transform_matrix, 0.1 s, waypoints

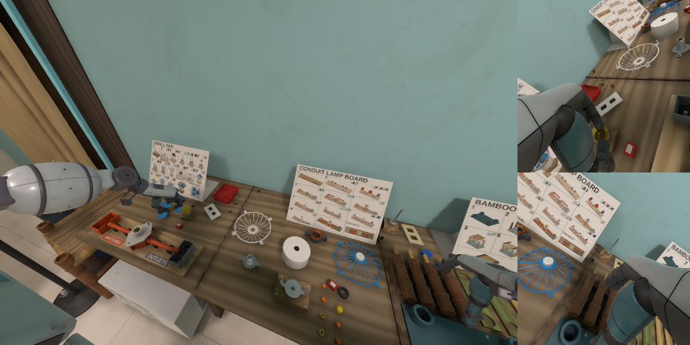R 494 -430 990, -7 0 -100, 100 0 -7, 119, tips 21 -14 152, 30 130 154, 6 130 154. L 509 601 922, 1 0 -100, -78 62 -1, 9, tips 25 -37 133, 26 -76 135, 9 -56 79. Base. Camera 125 29 1553, 76 27 -60, 34 -94 0
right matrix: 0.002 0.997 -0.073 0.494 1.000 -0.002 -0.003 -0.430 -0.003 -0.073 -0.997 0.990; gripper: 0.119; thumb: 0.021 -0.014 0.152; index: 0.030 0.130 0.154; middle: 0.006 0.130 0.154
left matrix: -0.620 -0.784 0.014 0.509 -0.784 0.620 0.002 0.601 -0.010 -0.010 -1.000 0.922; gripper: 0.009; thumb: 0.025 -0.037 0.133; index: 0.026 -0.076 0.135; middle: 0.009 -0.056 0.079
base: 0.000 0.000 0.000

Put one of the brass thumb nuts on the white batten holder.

right matrix: 0.003 0.998 -0.068 0.494 1.000 -0.003 -0.004 -0.430 -0.004 -0.068 -0.998 0.990; middle: 0.006 0.130 0.155
left matrix: -0.598 -0.801 0.009 0.476 -0.801 0.598 0.002 0.642 -0.007 -0.006 -1.000 0.921; gripper: 0.000; thumb: 0.025 -0.041 0.132; index: 0.027 -0.071 0.133; middle: 0.009 -0.055 0.080
